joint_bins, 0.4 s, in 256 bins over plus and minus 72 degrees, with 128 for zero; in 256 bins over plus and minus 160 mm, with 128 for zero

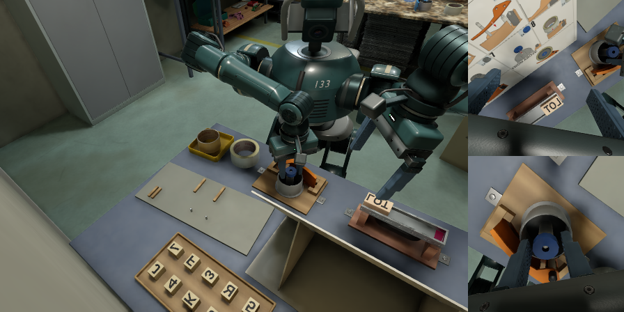R joints 126 2 -105 94 -54 77 38, 362 68 932, 0 0 -100, 69 -72 0, 38. L joints 130 46 -92 79 119 -106 -15, 462 244 1128, 14 -22 -96, -84 -55 0, 110. Torso joints 245. Base. Camera 869 229 1513, -59 -40 -70, -49 87 -7

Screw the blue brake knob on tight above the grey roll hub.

116 131 140 128 116 138 48 88 128 128 128 128 128 128 128 255 128 128 128 128
